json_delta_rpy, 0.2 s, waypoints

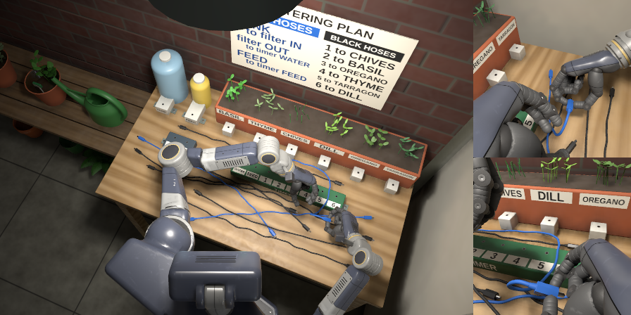R 492 -78 935, -10 62 -78, 97 24 7, 1, tips 18 35 106, 18 57 108, 6 45 63, -10 43 56, -22 42 51. L 465 15 1032, -42 -36 -84, -78 61 13, 27, tips 15 -26 124, 24 -67 125, 6 -68 125, -9 -40 66, -21 -39 60. Base. Camera -24 -114 2372, 33 27 -91, 61 -79 -2

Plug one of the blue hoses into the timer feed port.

{"right": {"position": {"x": -0.6, "y": 1.5, "z": 1.9}, "rotation": {"roll": 2.4, "pitch": 0.5, "yaw": -3.5}, "grip": 0.00, "thumb": {"thumb_x": 1.1, "thumb_y": 6.2, "thumb_z": -2.3}, "index": {"index_x": 1.1, "index_y": -6.6, "index_z": -3.4}, "middle": {"middle_x": 0.0, "middle_y": 0.1, "middle_z": 0.1}, "ring": {"ring_x": -0.1, "ring_y": 0.3, "ring_z": -0.3}, "little": {"little_x": 0.6, "little_y": -0.9, "little_z": 0.9}}, "left": {"position": {"x": 3.3, "y": -2.0, "z": -4.7}, "rotation": {"roll": -6.7, "pitch": 0.6, "yaw": 6.5}, "grip": 0.29, "thumb": {"thumb_x": -0.1, "thumb_y": 0.2, "thumb_z": 0.0}, "index": {"index_x": 0.0, "index_y": -1.0, "index_z": 0.0}, "middle": {"middle_x": 0.0, "middle_y": -1.1, "middle_z": 0.0}, "ring": {"ring_x": -1.0, "ring_y": 0.0, "ring_z": 0.0}, "little": {"little_x": 0.6, "little_y": 0.0, "little_z": -0.3}}, "base": {"forward": -0.1, "left": -0.2, "turn_left": 0.0}}
